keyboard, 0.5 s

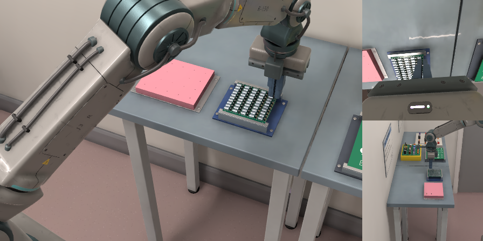R 155 799 763, 0 100 0, 90 0 -43, 3. Camera 1651, -4 76 65, 100 5 0

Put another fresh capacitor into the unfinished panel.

> f9 x3
